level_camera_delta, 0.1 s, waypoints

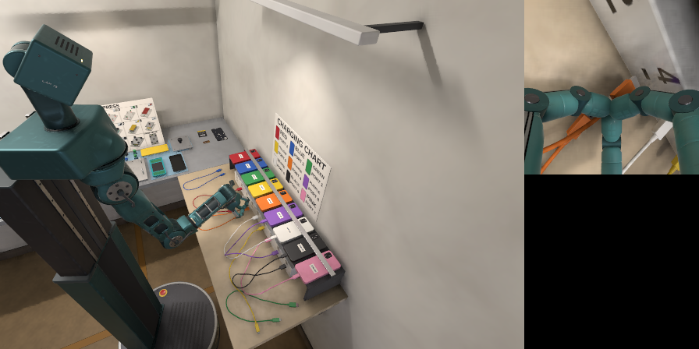R -61 985 837, 49 84 23, 75 -26 -61, 0, tips 0 -9 136, 5 3 135, -8 5 136. Base. Camera 1016, 2 67 75, 100 -3 0

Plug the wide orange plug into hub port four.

R500499500502497493503t500515488i484491485m520489481 B500500500
